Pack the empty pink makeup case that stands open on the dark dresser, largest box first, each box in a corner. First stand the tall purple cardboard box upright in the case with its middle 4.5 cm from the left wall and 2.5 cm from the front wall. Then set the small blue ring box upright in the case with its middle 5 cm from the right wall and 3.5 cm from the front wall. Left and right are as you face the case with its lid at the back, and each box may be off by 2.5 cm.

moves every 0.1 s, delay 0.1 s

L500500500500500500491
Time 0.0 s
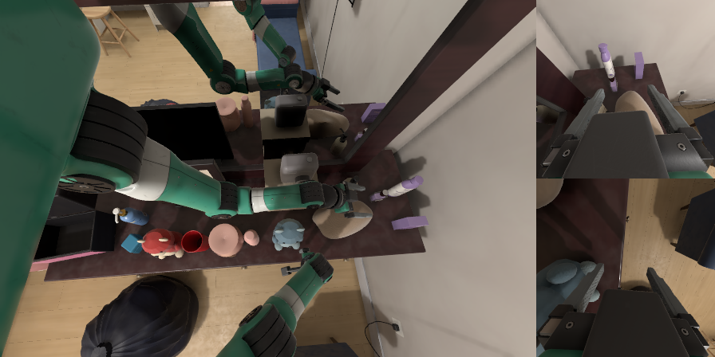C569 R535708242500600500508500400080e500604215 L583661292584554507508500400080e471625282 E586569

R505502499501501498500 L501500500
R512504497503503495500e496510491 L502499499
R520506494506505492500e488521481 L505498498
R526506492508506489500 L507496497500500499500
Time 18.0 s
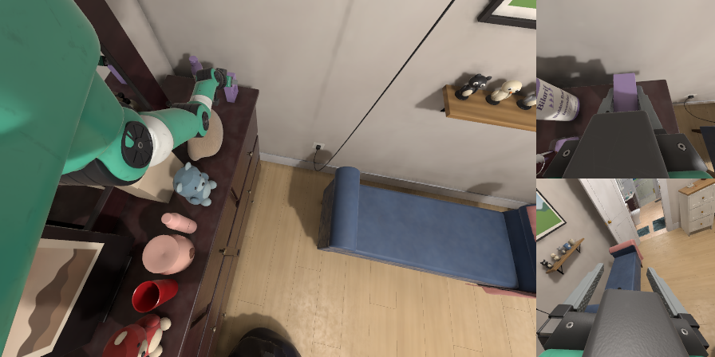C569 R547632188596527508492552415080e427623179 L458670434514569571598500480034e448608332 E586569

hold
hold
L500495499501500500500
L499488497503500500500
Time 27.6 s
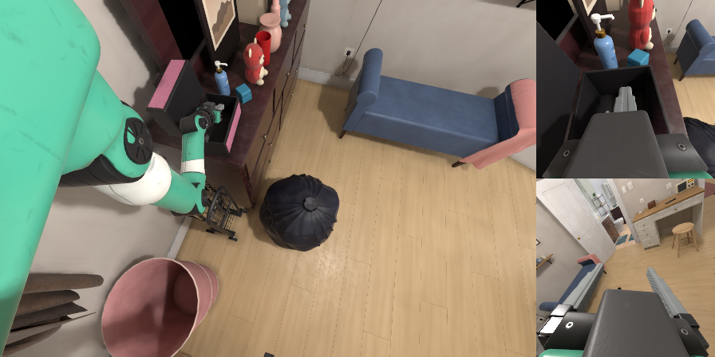C569 R547631188596527507492552415080e427623179 L451666392515558580598500481000e447629284 E586569

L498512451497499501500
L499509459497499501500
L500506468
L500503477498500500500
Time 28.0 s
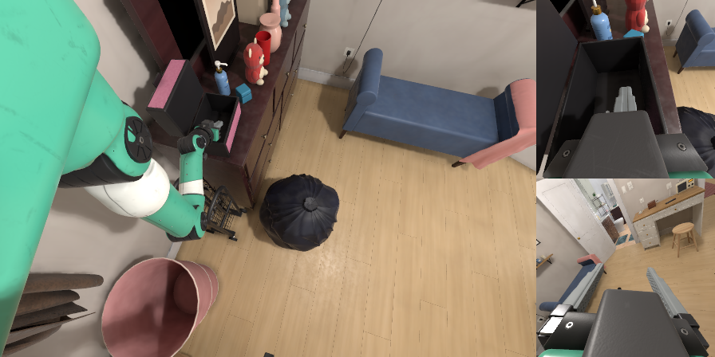C569 R547631188596527507492552415080e427623179 L451670375514561578598500482000e449628268 E586569

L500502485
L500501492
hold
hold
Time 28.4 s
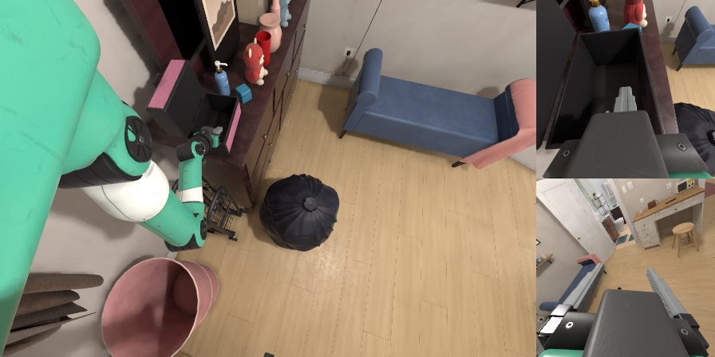C569 R547631188596527508492552415080e427623179 L451671370514562577598500482000e450626262 E586569

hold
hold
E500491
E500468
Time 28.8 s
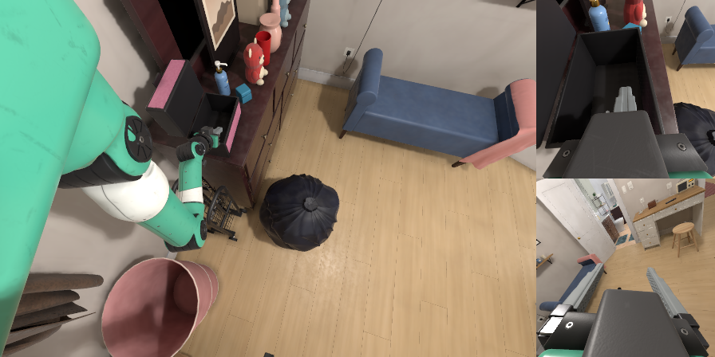C569 R547631188596527508492552415080e427623179 L451671370514562577598500482000e450626262 E586569

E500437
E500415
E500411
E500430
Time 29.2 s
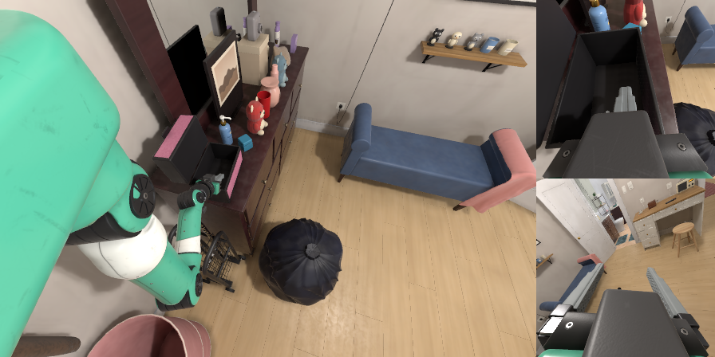C554 R546636184596527507492552415080e427627174 L451675365514562577598500482000e450631257 E586554

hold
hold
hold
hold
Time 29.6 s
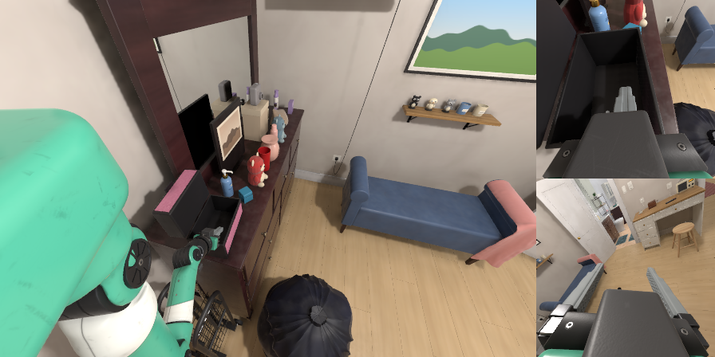C544 R546640181596527507492552415080e427631172 L452679363515562577598500482000e450635255 E586543

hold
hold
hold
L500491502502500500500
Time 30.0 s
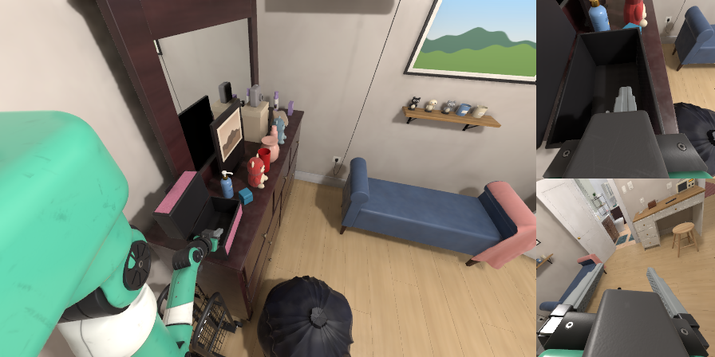C543 R546640181596527507492552415080e427632172 L452679363515562577598500482000e450635255 E586543

L501481504503500499500
L502469508505500499500
L502461512507500499500
L503453518509500498500
